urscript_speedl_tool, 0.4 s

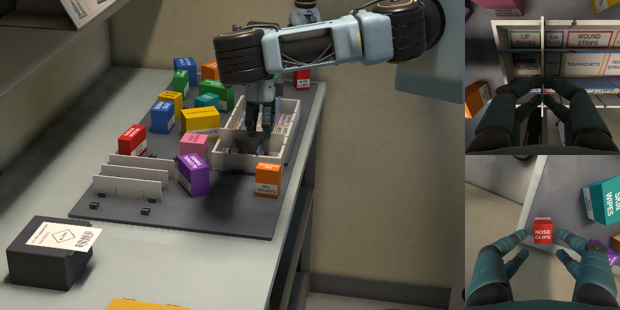R 198 697 2038, -1 100 0, -98 -1 -19, 44, tips 19 -30 131, 19 30 131, -19 31 131, -19 -31 131. L 65 727 1578, 0 100 -1, 21 1 98, 0, tips 19 6 130, 19 -7 131, -19 -7 130, -19 7 130. Base. Camera 810, 0 45 89, 100 0 0

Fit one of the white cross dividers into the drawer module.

speedl(in_tool([0.000, 0.000, 0.000, 0.00, 0.00, 0.00]), a=5) # right
rq_move(152) # right
set_thumb([0.000, 0.000, 0.000]) # right
set_index([0.000, 0.000, 0.000]) # right
set_middle([0.000, 0.000, 0.000]) # right
set_ring([0.000, 0.000, 0.000]) # right
speedl(in_tool([-0.001, -0.001, 0.023, 0.00, 0.00, 0.00]), a=5) # left
rq_move(255) # left
set_thumb([0.000, 0.000, 0.000]) # left
set_index([0.000, 0.000, 0.000]) # left
set_middle([0.000, 0.000, 0.000]) # left
set_ring([0.000, 0.000, 0.000]) # left
set_base([0.000, 0.000, 0.000])
